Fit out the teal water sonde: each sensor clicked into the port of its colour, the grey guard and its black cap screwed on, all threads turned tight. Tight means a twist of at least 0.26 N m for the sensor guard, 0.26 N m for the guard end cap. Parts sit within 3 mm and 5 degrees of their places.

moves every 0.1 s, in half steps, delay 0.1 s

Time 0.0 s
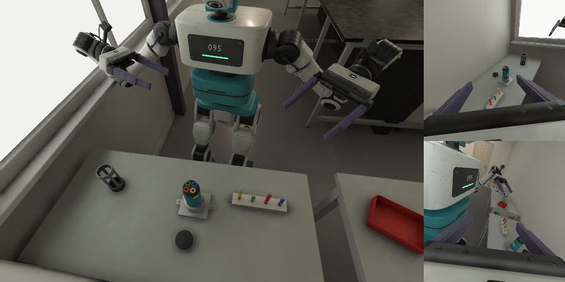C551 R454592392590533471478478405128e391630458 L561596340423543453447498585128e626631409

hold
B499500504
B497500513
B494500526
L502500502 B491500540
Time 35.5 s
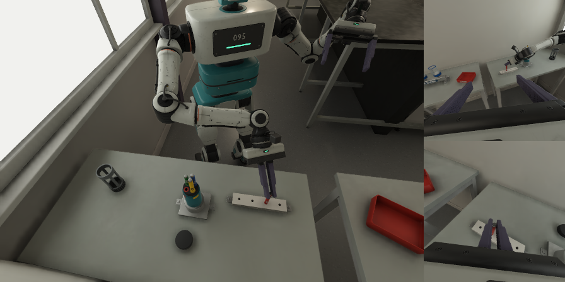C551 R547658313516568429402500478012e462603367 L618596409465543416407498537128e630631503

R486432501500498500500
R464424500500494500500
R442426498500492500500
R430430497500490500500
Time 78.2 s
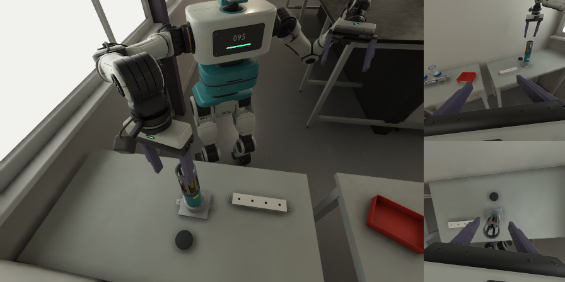C551 R473608306503599490407506536082e433566372 L618596409465543416407498537128e631631502

R475514452478468495500
R480524463478470497504
R486532471478470497500
R489538477480468495500
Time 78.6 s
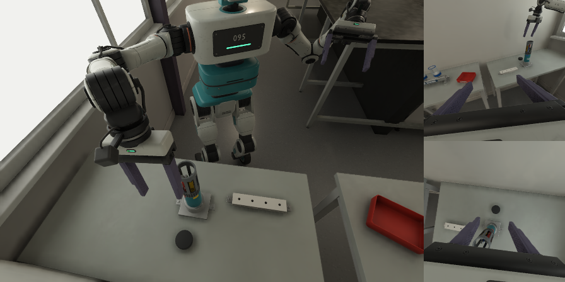C551 R467611295510597477402513512087e427570374 L618596409465543416407498538128e631631502

R493544486480468495500
R497548490480470495500
R499550492480470495500
R500552494480468495503
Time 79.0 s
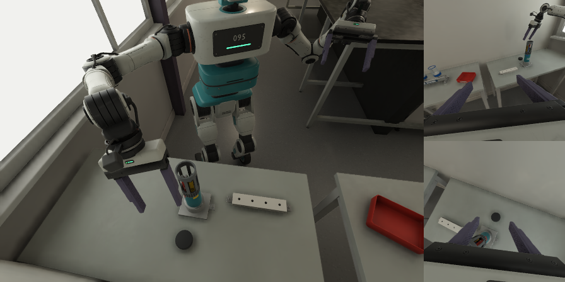C551 R466621292520592466402516486086e417577378 L618596409465543416407498538128e631631502

R500552494480468495500
R498552494480470495500
R498552494480470495500
R500552496480468495500
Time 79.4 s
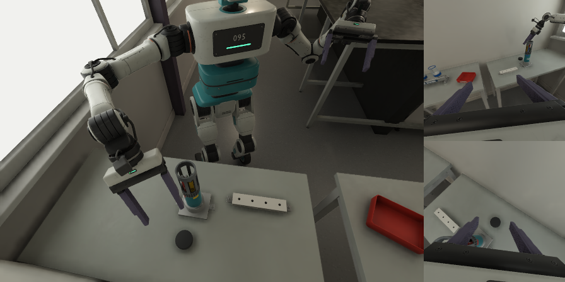C551 R466632290532585459409516461089e409584384 L618596409465543416407498538128e631631502

R498552496480468495500
R498552496480470495500
R498550496480470495500
R500552498480468497500
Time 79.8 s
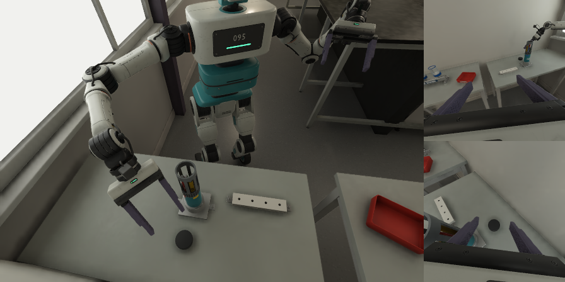C551 R465643289545578456422512439089e405591388 L618596409465543416407498538128e631631502

R502558496480468497500
R504564496480470497500
R506570494484478497500
R508572493490484497500
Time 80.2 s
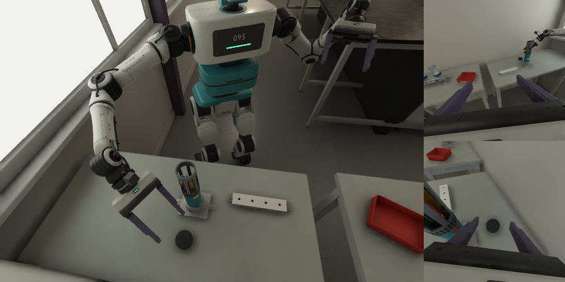C551 R466656288558570458438503421089e406598389 L618596409465543416407498537128e631631502

R510558495
R508538497498498500500
R504516498
hold
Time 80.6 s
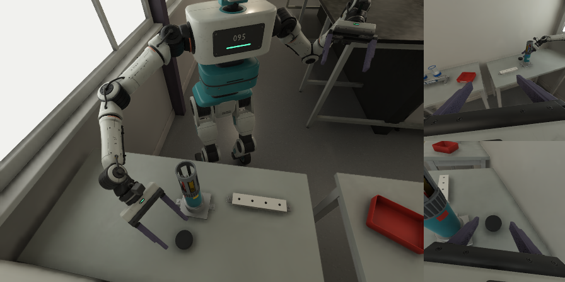C551 R468668287562567459444501417089e411605387 L618596409465543416407498537128e631631502

hold
hold
R504510496500500500497
R512522493500500500491
R523536487
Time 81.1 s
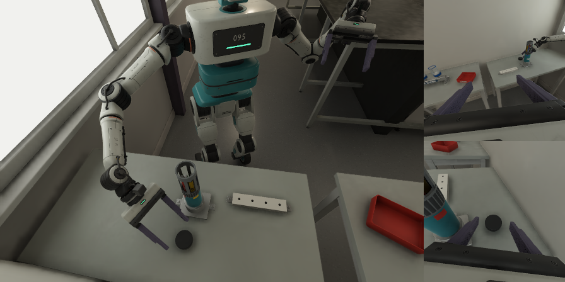C551 R468670287562567458444500417089e412606386 L618596409465543416407498537128e631631502

R525542484500500500488
R523538487
R515528491
R506514494
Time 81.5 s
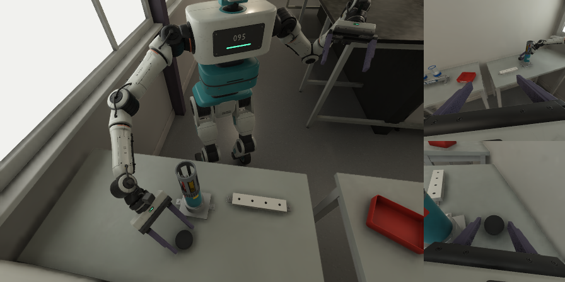C551 R473678284562567459444501417077e419611383 L618596409465543416407498537128e631631502

hold
R500500500
hold
hold
R500500500500500500472
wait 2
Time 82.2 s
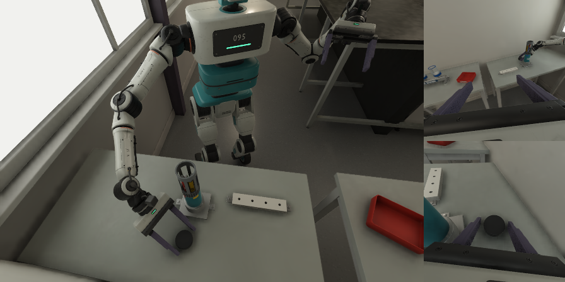C551 R474680283562567459444500417077e421612382 L618596409465543416407498537128e631631502

hold
hold
hold
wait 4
R500488500500500500490
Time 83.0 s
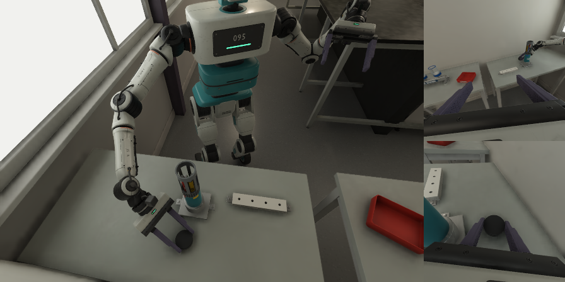C551 R474680283562567459444500417057e421612382 L618596409465543416407498537128e631631502

R500474500e486478501
R498448500
R498426500
R500410500500502500500
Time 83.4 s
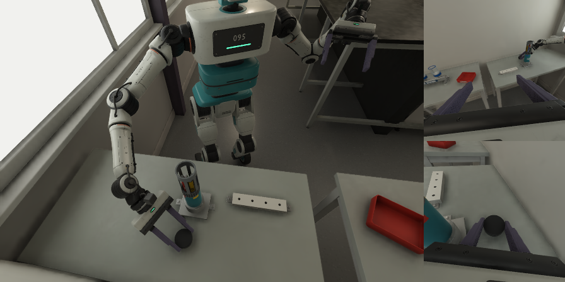C551 R474674283562567458444500417057e418608382 L618596409465543416407498537128e631631502

R500402502
R500398504500504500500
R500400504500508500500
R498400506500512500500
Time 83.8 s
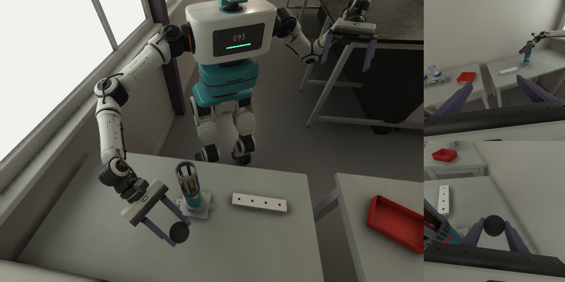C551 R474653284561567457442500418057e411598384 L618596409465543416407498537128e631631503

R497400508500516500500
R497400510500522498500
R497400512500524498500
R495402514500526500500
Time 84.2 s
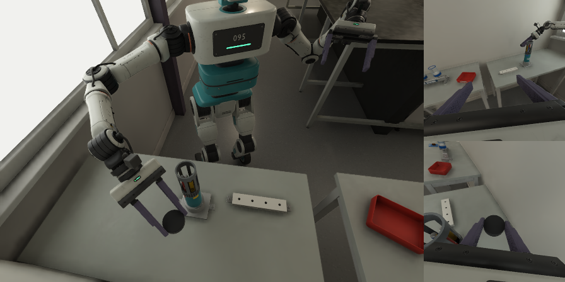C551 R473632285554567450432500426057e405589388 L618596409465543416407498537128e631631503

R495408518500526500500
R500422528500524498500
R507440541500520498500
R515464553502516500500
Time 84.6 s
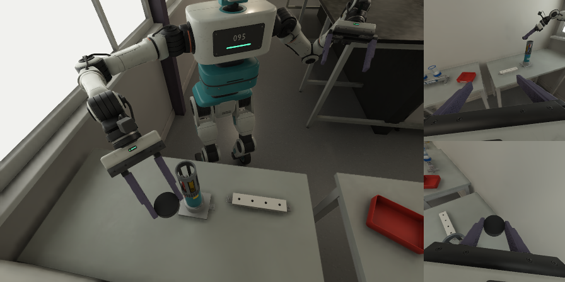C551 R472612290544567440420500441057e402583391 L618596409465543416407498537128e631631503

R520482563502514500500
R522496566500510498500
R522504564500508498500
R517508549
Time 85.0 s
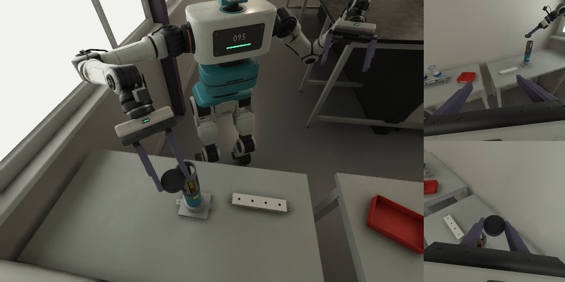C551 R476607303537567435414500450057e398581396 L618596409465543416407498537128e631631502

R512506531502502500500
R505504514
hold
hold
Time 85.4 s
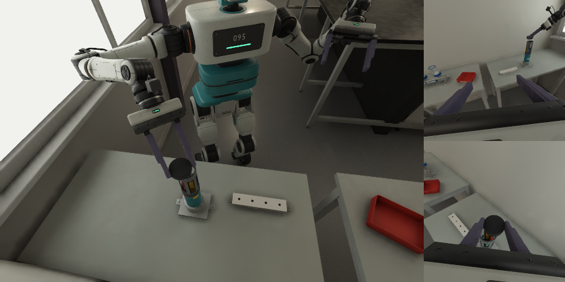C551 R479608310536567435412500452057e396581398 L618596409465543416407498537128e631631502

hold
hold
R505506508
R509512517
R509518521
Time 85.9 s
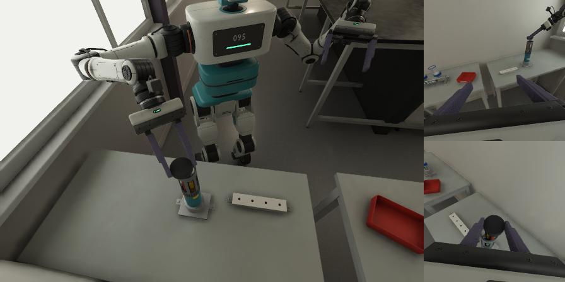C551 R480609311536567435412500452057e396581398 L618596409465543416407498537128e631631502

R507522516
R503522510
R500518504
R500512502
